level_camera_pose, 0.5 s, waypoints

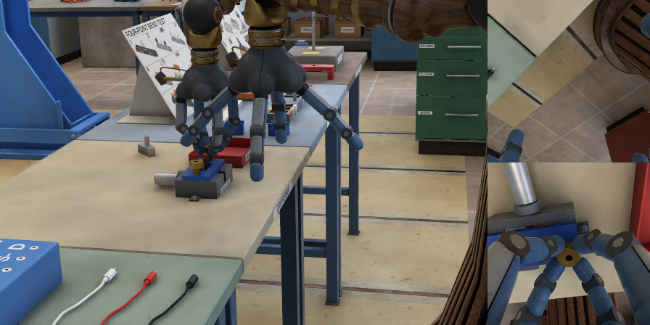R -91 470 1699, 0 100 0, 92 0 38, 21, tips 0 -20 179, 20 0 179, 0 21 179, -20 0 179. L 31 381 1324, 0 100 0, 22 0 98, 195, tips 0 110 179, 146 0 157, 0 -110 179, -146 0 157. Base. Camera 1352, -1 29 96, 100 4 0
R477617675500600500592500538021t500500500i500500500m500500500r500500500 L508595581500600500522500598195t500500500i500500500m500500500r500500500 B500500500

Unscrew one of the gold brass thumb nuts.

R477618675500600501599500490028t500497500i504501501m500503500r496500500
